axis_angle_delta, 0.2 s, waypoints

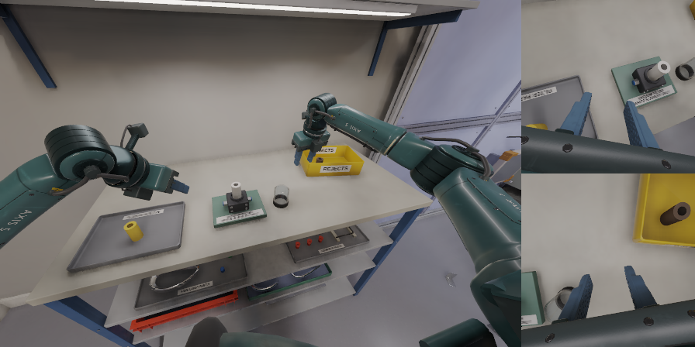R 611 -311 123, 24 0 -97, 13 -99 3, 46. L 498 104 170, 54 -30 -79, -48 -88 0, 46. Camera 115 -22 452, 79 -20 -58, -25 -97 0

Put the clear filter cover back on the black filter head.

right position: -3.1 4.7 -0.8; rotation: -0.02 0.78 0.63 8.1
left position: -0.9 4.3 0.5; rotation: 0.44 0.89 0.05 0.2
